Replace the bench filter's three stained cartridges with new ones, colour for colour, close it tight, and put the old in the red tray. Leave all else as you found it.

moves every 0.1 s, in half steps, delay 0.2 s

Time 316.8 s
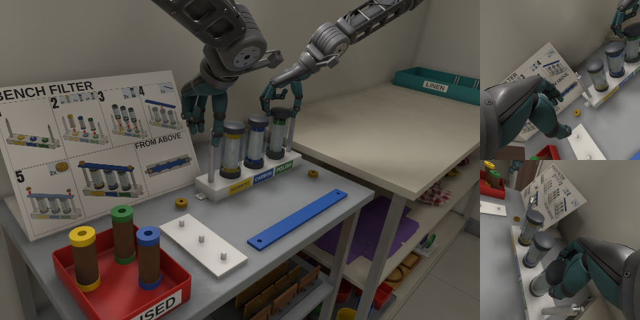C525 R535577491500600500401500512051t514513624i524579625m506580625r490540566e630479517 L489566415500600500557500418054t515488624i524419625m506419625r490460566e464470328

R498500505503620501500t505542486i497477495m500478493r500500497
R498500505503620501500t504535490i497481496m500482495r500500497e461562372
R498500505503620501500t503527494i498485498m500486497r500500497
R499500504503620501500t501519497i499489499m500490499r500501497e427548379
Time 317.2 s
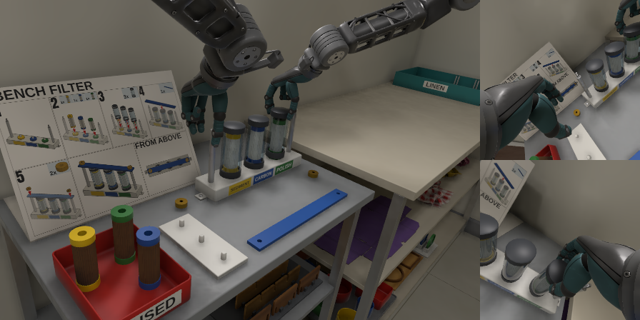C525 R535577491500600499438501579048t515515624i524578625m506579625r490541562e632491493 L489566415500600500557500418054t515488624i524419625m506419625r490460566e464470328

R499500503503620501500t501515498i499493499m501493499
R499500503503618501500t501511499i499495499m501495499r500501498e404530403
R500500500502606499500t501510499i499496499m500496499r500501498
R500500500502588499500m500496499
